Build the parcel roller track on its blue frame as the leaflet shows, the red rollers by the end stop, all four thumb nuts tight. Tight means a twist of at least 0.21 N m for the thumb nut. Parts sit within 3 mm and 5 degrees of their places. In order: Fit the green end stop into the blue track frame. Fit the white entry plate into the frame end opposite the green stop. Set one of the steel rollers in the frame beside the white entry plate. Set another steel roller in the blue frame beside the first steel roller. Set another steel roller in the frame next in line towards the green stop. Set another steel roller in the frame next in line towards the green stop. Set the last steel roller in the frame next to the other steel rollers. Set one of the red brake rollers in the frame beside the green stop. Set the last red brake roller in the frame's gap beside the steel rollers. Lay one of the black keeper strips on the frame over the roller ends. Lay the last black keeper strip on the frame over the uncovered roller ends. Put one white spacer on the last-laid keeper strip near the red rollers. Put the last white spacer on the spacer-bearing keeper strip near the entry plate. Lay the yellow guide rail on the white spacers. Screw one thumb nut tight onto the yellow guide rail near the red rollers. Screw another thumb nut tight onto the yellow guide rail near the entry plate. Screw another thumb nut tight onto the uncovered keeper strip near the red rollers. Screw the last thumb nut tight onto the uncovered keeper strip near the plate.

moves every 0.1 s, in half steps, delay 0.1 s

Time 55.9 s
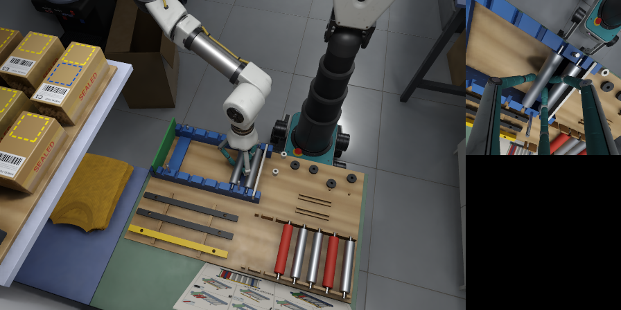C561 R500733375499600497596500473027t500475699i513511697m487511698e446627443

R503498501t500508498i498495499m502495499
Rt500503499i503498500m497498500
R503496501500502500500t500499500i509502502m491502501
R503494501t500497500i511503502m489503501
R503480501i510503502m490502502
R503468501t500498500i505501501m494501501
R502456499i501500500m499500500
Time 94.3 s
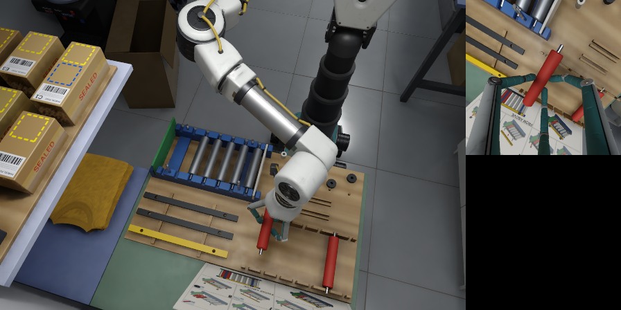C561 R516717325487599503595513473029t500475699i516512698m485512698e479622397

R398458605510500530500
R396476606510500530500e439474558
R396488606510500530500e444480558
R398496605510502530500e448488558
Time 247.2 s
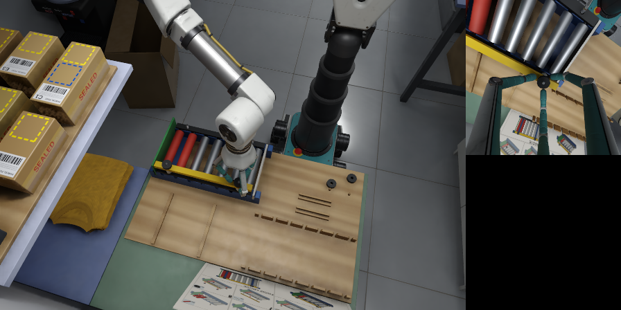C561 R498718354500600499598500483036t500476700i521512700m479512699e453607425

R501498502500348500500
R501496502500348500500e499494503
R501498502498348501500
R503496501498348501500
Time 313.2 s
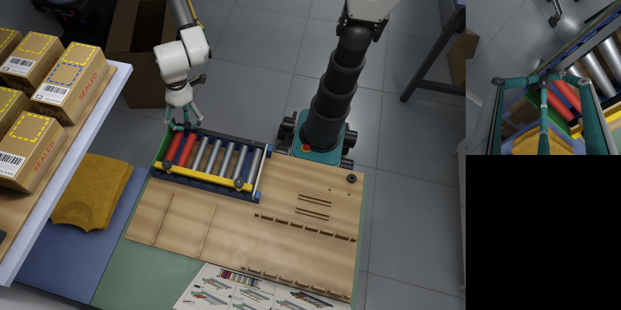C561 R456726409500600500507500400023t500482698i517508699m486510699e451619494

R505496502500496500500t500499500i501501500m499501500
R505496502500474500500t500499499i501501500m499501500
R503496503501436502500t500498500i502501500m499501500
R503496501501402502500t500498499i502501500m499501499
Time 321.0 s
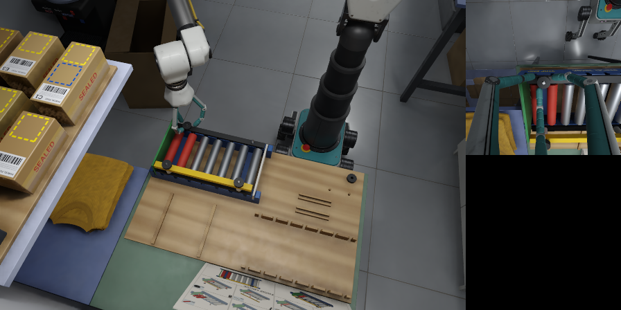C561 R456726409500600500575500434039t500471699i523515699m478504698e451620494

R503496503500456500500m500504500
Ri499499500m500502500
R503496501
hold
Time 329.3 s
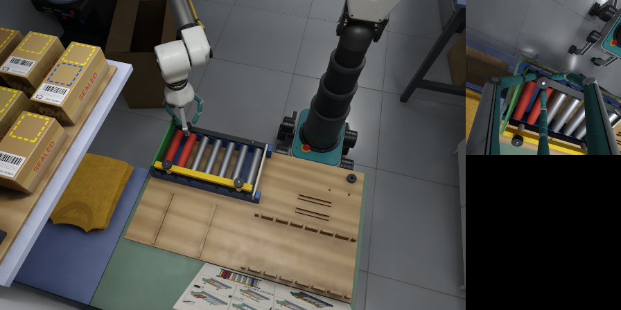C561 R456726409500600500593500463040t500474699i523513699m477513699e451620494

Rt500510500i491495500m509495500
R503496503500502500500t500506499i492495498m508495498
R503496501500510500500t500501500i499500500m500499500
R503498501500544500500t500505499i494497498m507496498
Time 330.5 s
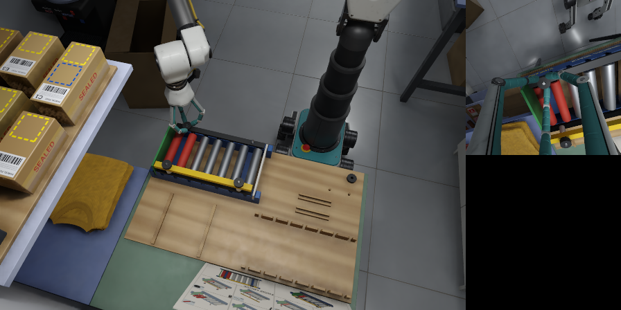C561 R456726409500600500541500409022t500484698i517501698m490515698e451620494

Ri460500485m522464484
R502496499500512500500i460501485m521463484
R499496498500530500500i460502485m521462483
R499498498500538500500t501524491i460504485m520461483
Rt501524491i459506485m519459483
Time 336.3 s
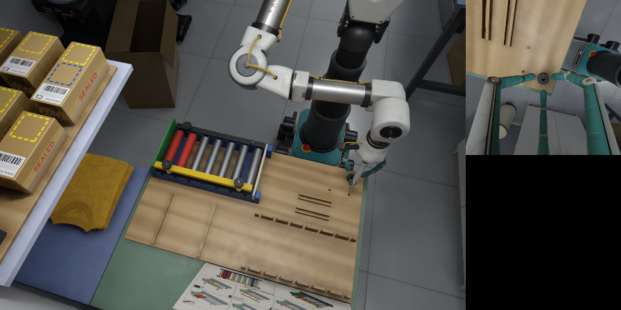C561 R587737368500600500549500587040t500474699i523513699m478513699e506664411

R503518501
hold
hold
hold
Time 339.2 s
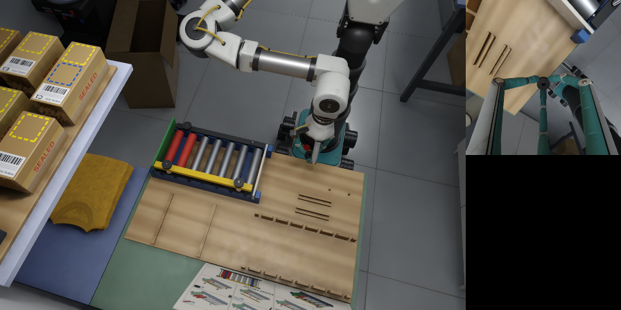C561 R550729383500600500508500600022t500484698i515509698m483510699e473651431

R372476557501456502500
R374476556501456502500
R387476551503460501500
R403478542503466501500
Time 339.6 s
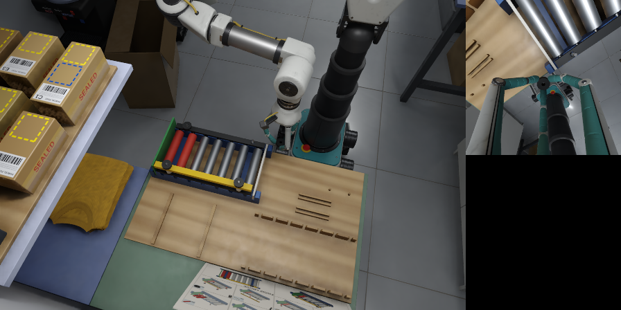C561 R528725392500600499483501598022t500484698i515509698m483510699e459640451

R431480531503476501500
R454486519501484502500
R477492512
hold
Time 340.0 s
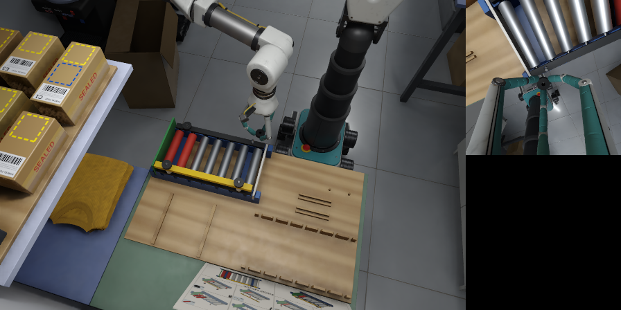C561 R514722398500600500467500594022t500484698i515509698m483510699e453633464

R499496503500498500500
hold
Rt500512497i481492493m521488491
hold
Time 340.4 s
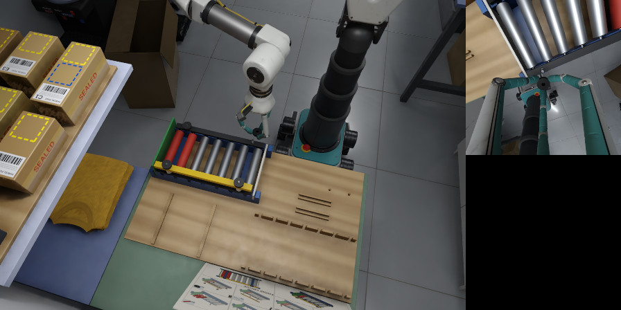C561 R512722398500600500465500594022t500484698i515509698m483510699e453632465

hold
hold
hold
R498498494
R492498486502500499500
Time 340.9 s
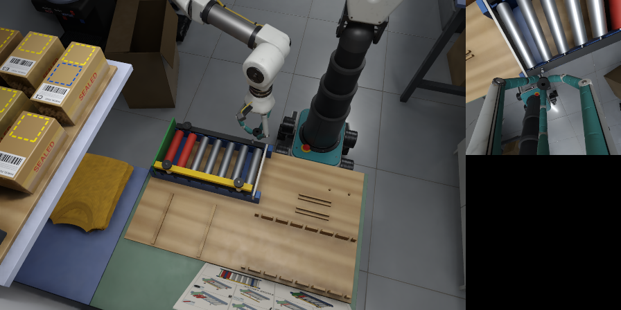C561 R512722398500600500465500594023t500483699i514509698m483510699e453632465

R486498478
R486498476504500498500
R487498479
R491498484
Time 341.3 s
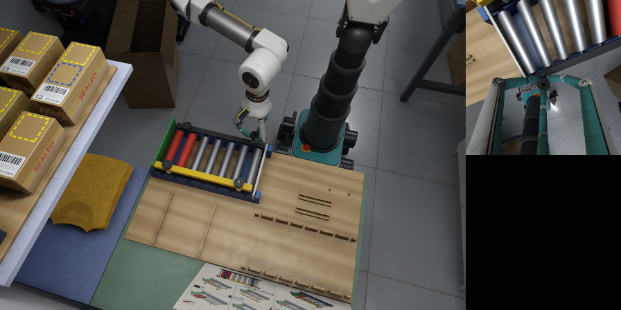C561 R510722395501600502465498594023t500483699i514509698m483510699e453632464

hold
R499500498
R502502499
R503506501
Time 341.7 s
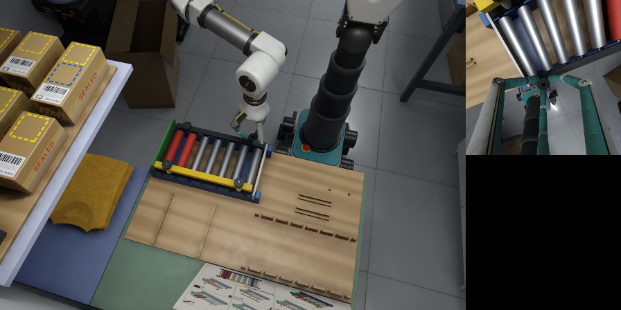C561 R509722393501600502465498594023t500483699i514509698m483510699e453632463

R503508501
R503508501
hold
R503502501
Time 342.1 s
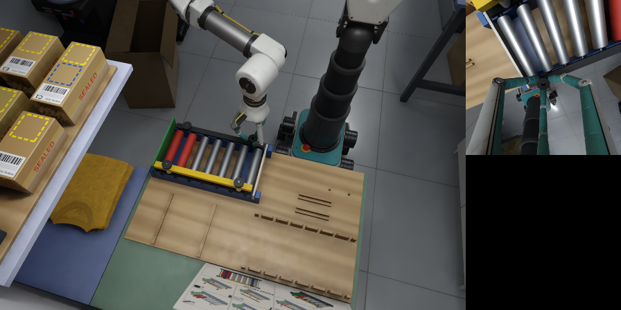C561 R509724393501600502465498594023t500483699i514509698m483510699e454633462

hold
hold
hold
R503502501
R503506501
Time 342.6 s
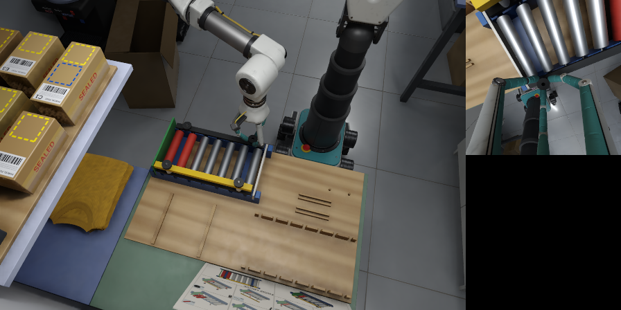C561 R509724393501600502465498594023t500483699i514509698m483510699e454633462

R503508501
R503506501501508502500
R503502501501546502500
R501502502500590500500
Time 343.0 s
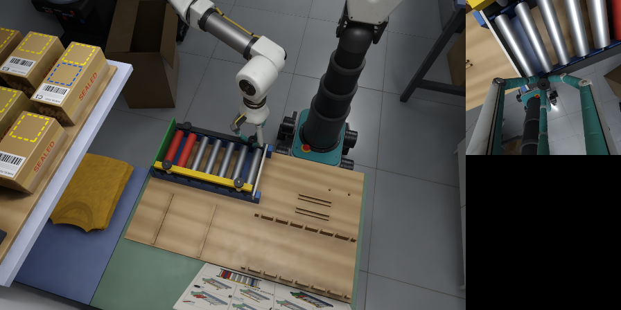C561 R509725393500600502467498595022t500484699i515509698m483510699e454633462

R501500502500624500500e498502516
R500500504500640500500
R502500504500646500500
R502502504500646500500
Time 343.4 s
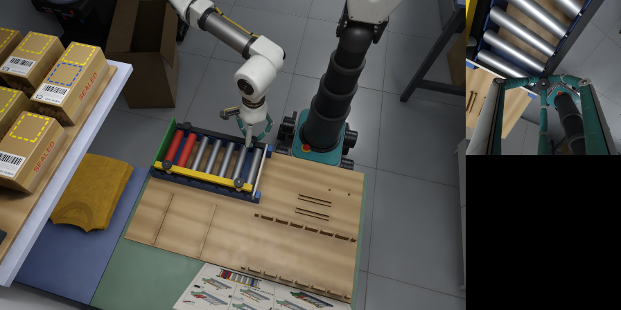C561 R509726394502600502534498594022t500484698i515509698m483510699e454634464

R502500504500646500500
R502500504500646500500
R502500504500646500500e498504516
R503500503500646500500
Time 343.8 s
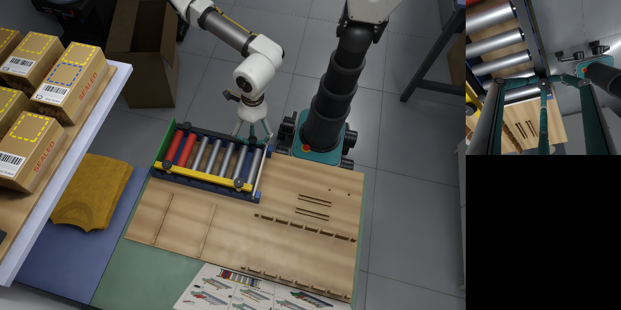C561 R509726394503600500592498538022t500484698i515509698m484510699e454636466

R503500503500646500500
R503500501500646500500
R503502501500646500500i480494493m521486491
R503500501500646500500
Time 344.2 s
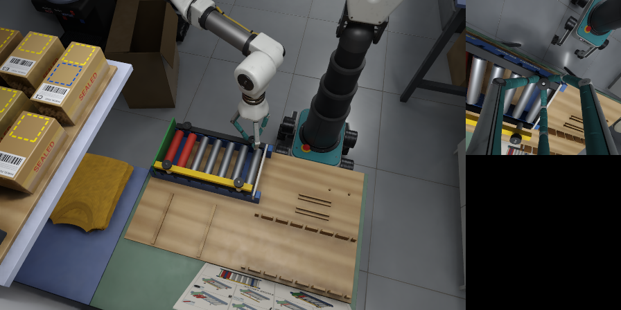C561 R509726394502600498590498457022t500484698i515509698m484511699e454638468

R503500501500646500500e502508506
R503500501500646500500
R503502501500646500500
R502502499500648500500
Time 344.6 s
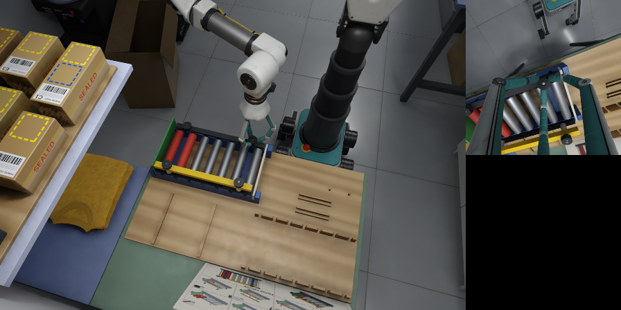C561 R509726394500600498529498404022t500484698i515509698m484510699e455640468

R502500499500648500500
R502500499500648500500
R502502499500646500500
R502502499500646500500e506516500
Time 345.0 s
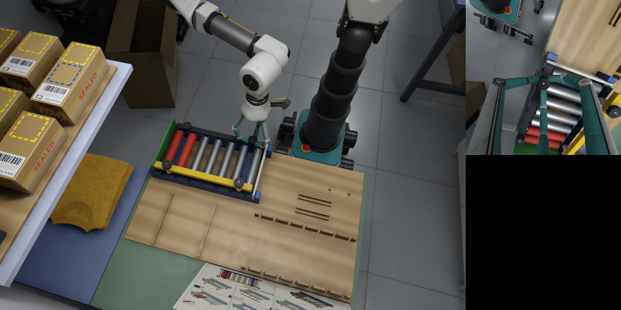C561 R510726394499600498448498415022t500484699i515509698m484510699e456644468

R500500500501646502500
R500500500501646502500
R500500500500646500500
R500502500500638500500
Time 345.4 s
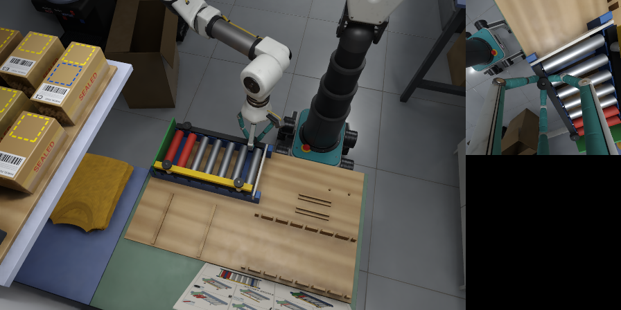C561 R509726393498600500402498481022t500484699i515509698m483510699e457647467

R501502502500600500500
R501500502
R501500502500522500500
hold
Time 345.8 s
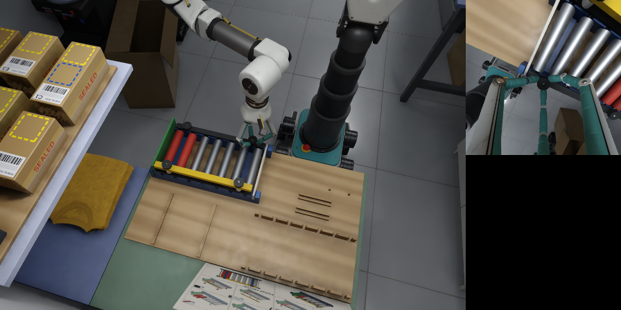C561 R509726393499600501406498533022t500484699i515509698m483510699e459650468

hold
hold
R502500504501500502500t500506498i490497497m511493496
Rt500499500i500500501m501500500
R503502503501498502500i501501500m499501500
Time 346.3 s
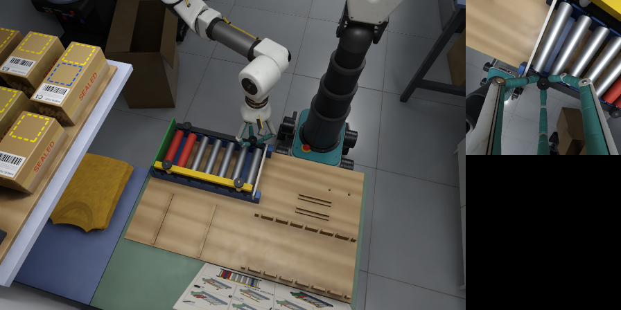C561 R509726393499600501406498535023t500483699i515509698m483510699e459650468

R503500503500490500500t500499500i501501500m499501500
R502500504500450500500t500498500i501501499m498501500
R502496504499404498500t500497500i502501500m498501500e489474505
R501496502499370498500i502501500
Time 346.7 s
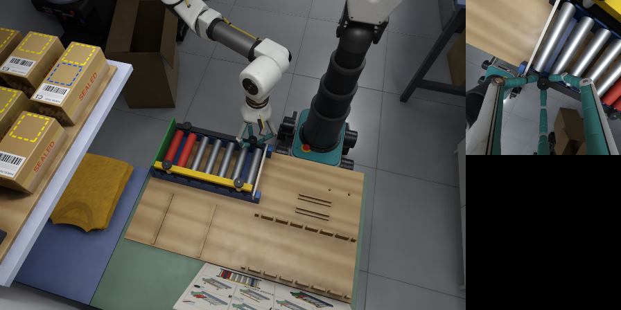C561 R509726393498600501404498527027t500481699i517510699m481511699e459650468

R501494502499356498500t500499500m500500499
R501494502499352498500t500498500i502501500m500500501
R501494502499350498500
R503494503499348498500t500498501i502501501m499500501
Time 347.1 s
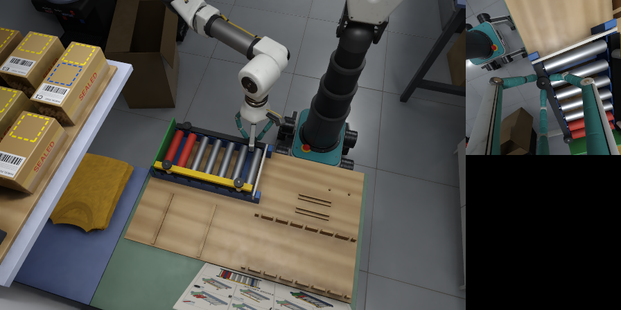C561 R509726394499600500412499452031t500478699i519511699m480512698e457646468

R503494501502348499500m499500500e490472498
R501494502502350499500
R501496502500350500500t500499500
R503496501500350500500
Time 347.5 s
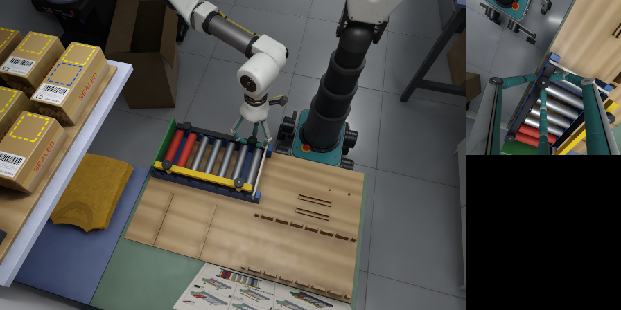C561 R509725394500600500481500402035t500476700i521512700m479512700e456642467

R503498503500350500500
R503496501500350500500
R503498501500350500500
R503498501500350500500
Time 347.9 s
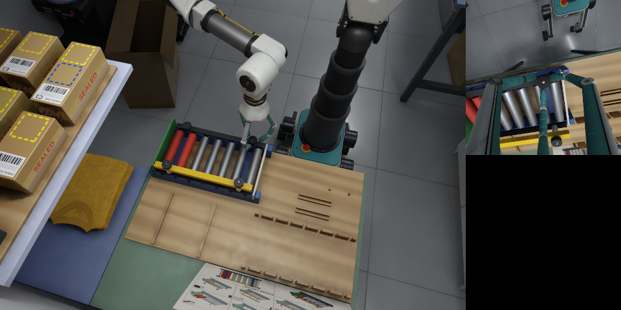C561 R509725394500600500562500422036t500475700i521512700m479512700e455640467

R503498501500350500500e494480496
R503498501501350502500
R503496501498350501500
R503496501498350501500
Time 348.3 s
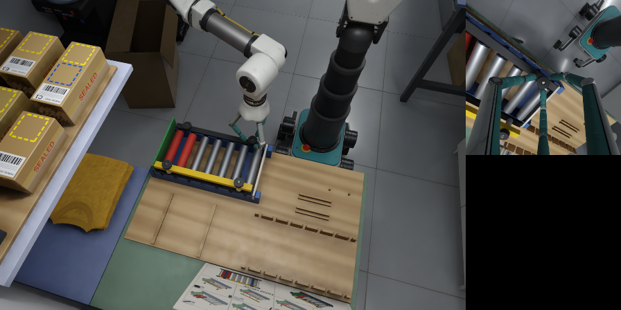C561 R509725394500600500600500497036t500475700i521512700m479512700e454638465

R503498501500350500500
R501498502500350500500
R503498501500350500500e497482497
R503498501498348501500
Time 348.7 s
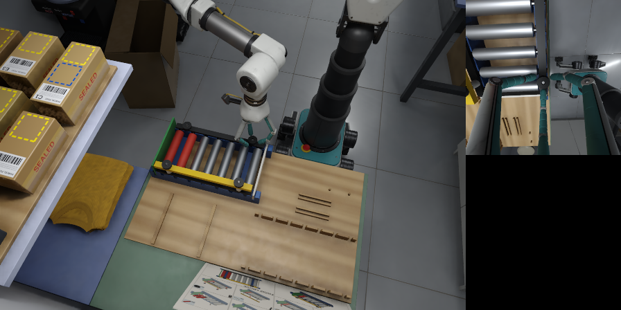C561 R509725394500600500567500574036t500475700i521512700m479512700e454636465

R503496501498348501500
R503498501500350500500
R503498501500358500500
R503498501500398500500
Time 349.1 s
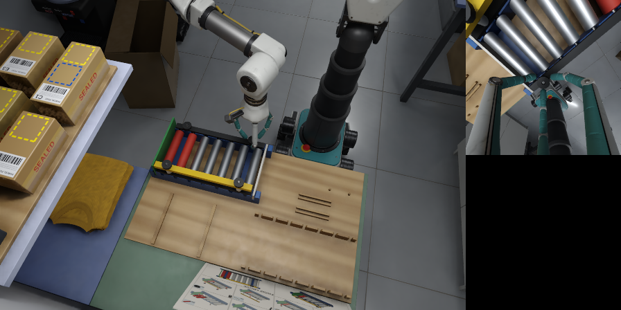C561 R509725394500600500486500599036t500475700i521512700m479512700e453633464

hold
R501498502500480500500
hold
R503498501
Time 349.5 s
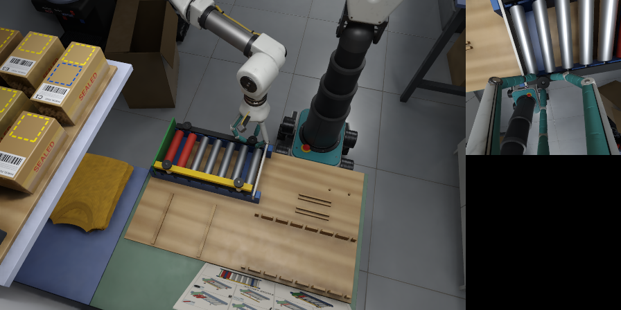C561 R509725394500600500445500583036t500475700i521512700m479512700e453633463

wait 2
Rt500503500i497498500m503499500
Rt500505500i495497500m504498500
R503498501500502500500t500505500m504498500
R503498501500510500500t500501500i499499500m501499500
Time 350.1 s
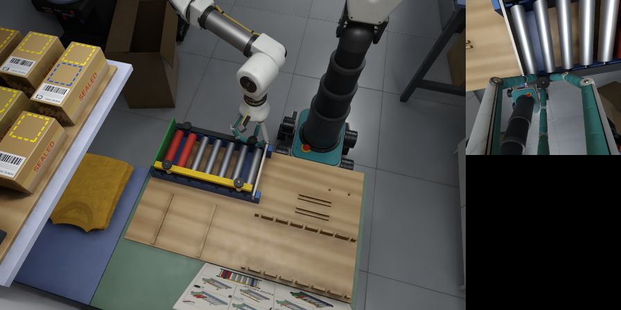C561 R509725394500600500445500583031t500478700i519511700m481511700e453633463

R501498502500550500500t500506498i493496498m507496498
R501498502500596500500t500510497i488493496m512493496
R501498502501630502500t500507498i490495497m509495497e499506509
R503496501501644502500t500508498i488496496m510493496
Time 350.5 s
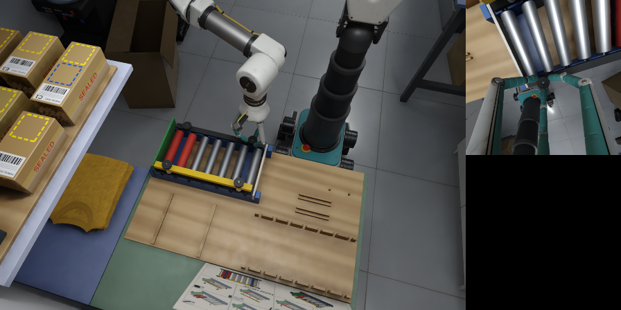C561 R509725394501600500465500594024t500481699i517508699m484510699e453633464

R503498501501648502500t500509497i486495495m512492495
R503498501500650500500t500511496i484494494m514490494
R503498501498650501500t500512496i482493494m516489494e500508511
R503496501500650500500t500513496i481492493m517488493
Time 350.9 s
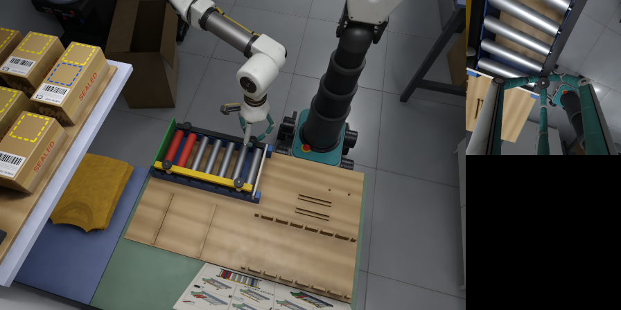C561 R509725394500600500547500588023t500482699i516508699m484510699e454635464

R503496501500650500500i480492493m518487493
R503496501500650500500t500514496i479491492m519487492
R503496501500650500500
R503496501500650500500e502506506
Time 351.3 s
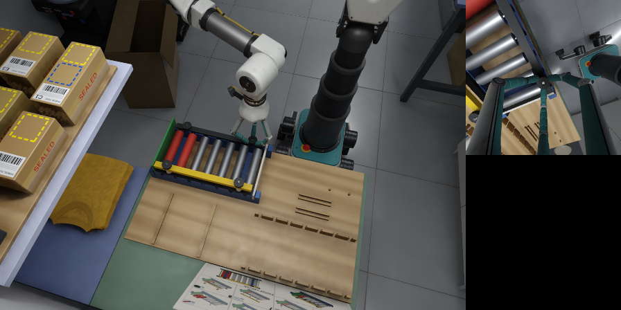C561 R509725394500600500598500522023t500483698i516508699m484510699e454637466

R502496499500650500500
R502496499500650500500
R502498499500650500500i478492492m519486492
R502498499500650500500
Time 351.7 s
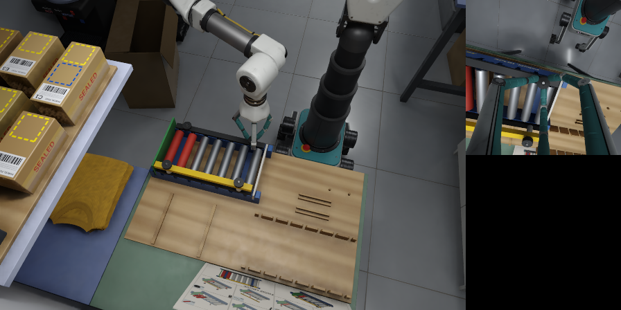C561 R509725394501600500580500440023t500483698i516508699m485510699e455639466

R502496499500650500500
R500496500500650500500
R500496500500650500500e501506508
R500498500500650500500i478493492
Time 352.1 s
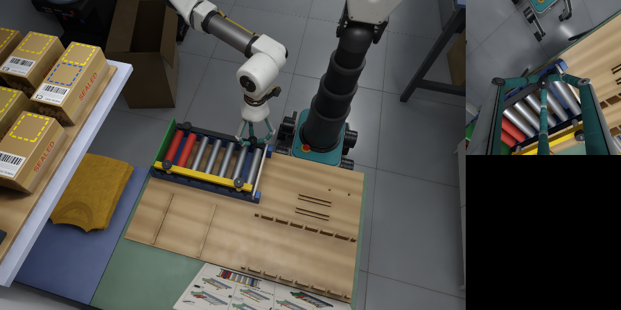C561 R509725394501600500506500400023t500483699i516508699m484510699e455642467

R500498500501652502500
R501498502501652502500
R501496502500650500500
R501498502500650500500
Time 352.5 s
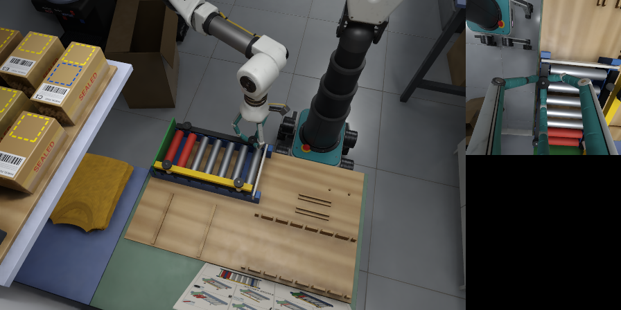C561 R509725394500600500428500431023t500482699i515508699m484509699e456645468

R501498502500650500500e503512512
R501498502500642500500
R502496504500602500500
R502496504500556500500i478494492
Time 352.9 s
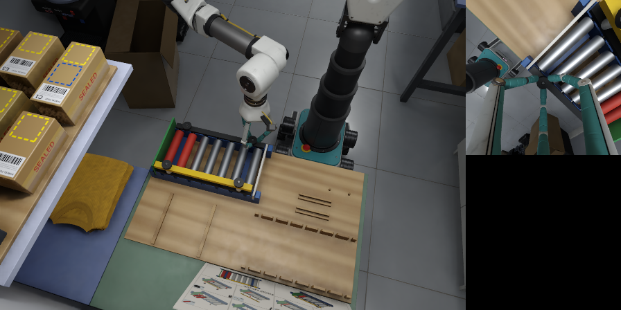C561 R509725393500600500400500509023t500482699i515508699m484509699e457647469

hold
hold
hold
hold
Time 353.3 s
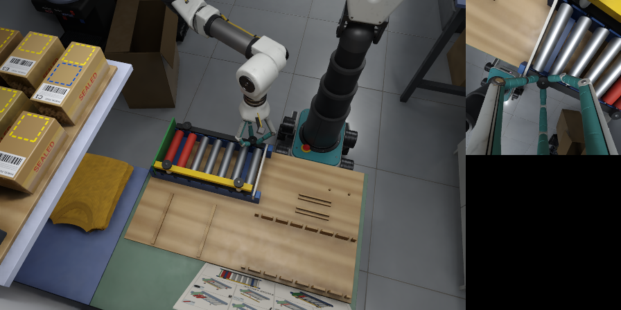C561 R509725393501600500406501534023t500482699i515509699m484509699e457648469

Rt500507498i489497497m510493497
R502498504501498502500t500501500i500500501m500500501
Rt500499500i501501500m499500500
R503498503500488500500t500499500i501501500m499501500
R503498503500448500500t500498499i501502499m498501499
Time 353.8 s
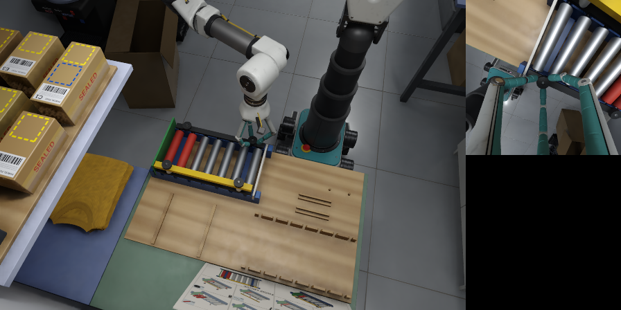C561 R509725394500600500406500533026t500480699i517509700m483509700e458648469

R503498503500404500500t500498500i502502500m498502500
R503498501500370500500t500498500
R503498501500356500500i502501500m499501500e490476498
R502498499500352500500t500499500i502501500m499501500
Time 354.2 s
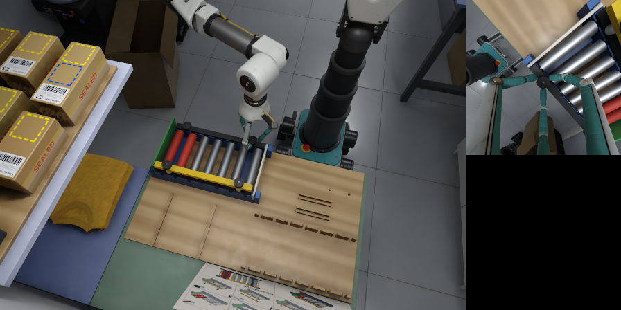C561 R509725394500600500402500480031t500478699i519511699m481511699e457647469

R503498501500350500500t500499500i502501500m499501500
R503498501500350500500t500499500m499501500
R503496501500350500500
R503498501500350500500m499500500
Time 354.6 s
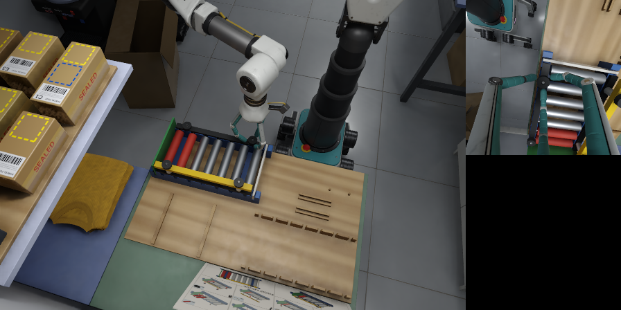C561 R509725394500600500451500413034t500476699i520512699m480512699e456644468

R503496501500350500500e493476499
R503498501500350500500t500499500
R503496501500350500500
R503498501500350500500
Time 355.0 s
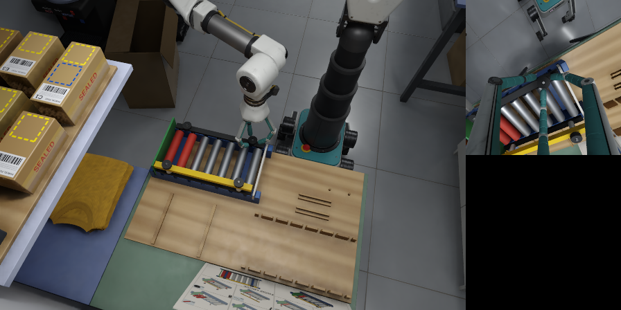C561 R509725394500600500535500406035t500476699i521512699m479512699e455641467

R503498501500350500500
R503498501500350500500
R503498501500350500500
R503498501500350500500e493480499
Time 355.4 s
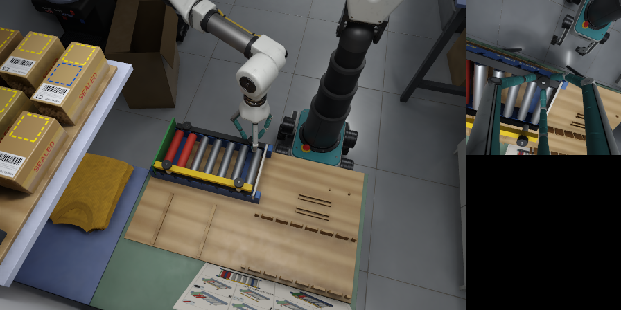C561 R509725394500600500594500466036t500475699i521512699m479512699e455639466

R503498501498350501500
R503496501498350501500
R503496501500350500500
R501496502500350500500
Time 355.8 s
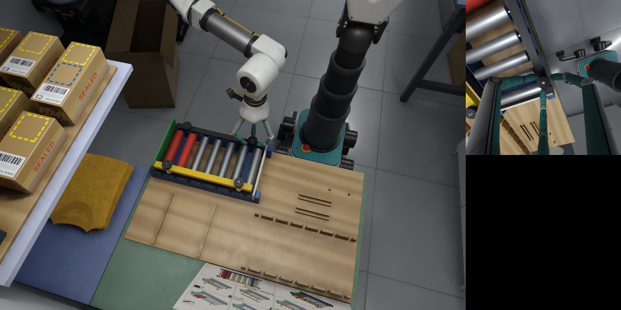C561 R509725394500600500587500550036t500475699i521512699m479512699e454637465

R503498501500350500500
R503498501500350500500e496482500
R503498501498350501500
R503498501498350501500
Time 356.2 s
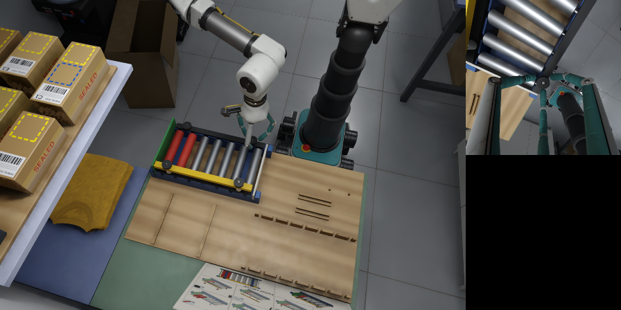C561 R509725394500600500518500598036t500475699i521512699m479512699e454635464

R503498501498358501500
R503498501500398500500
R503498501500444500500
hold
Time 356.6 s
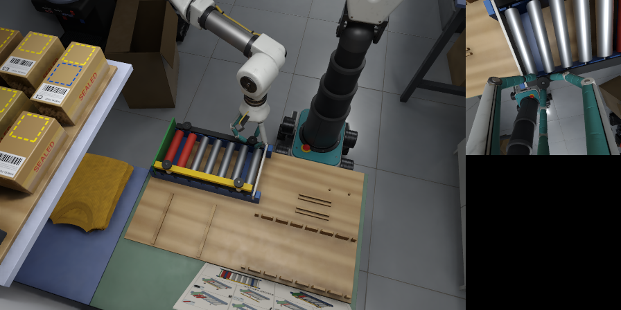C561 R509725394500600500448500586036t500475699i521512699m479512699e453633464

hold
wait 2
Rt500504500i496497500m504498500
R503496501500502500500
Ri496498500m504498500
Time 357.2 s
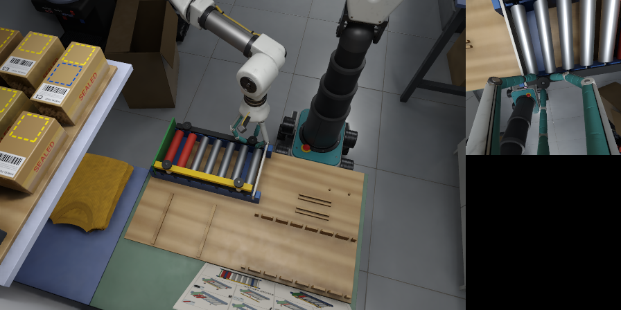C561 R509725394500600500444500583034t500476699i520512699m479512699e453633463

R503498501500510500500t500504500i497499500m503498500
R503498501500550500500t500503499i495497498m505497498
R503498501500596500500t500509497i487493495m512493495
R501498502501630502500t500514495i480489492m519488492e500504504
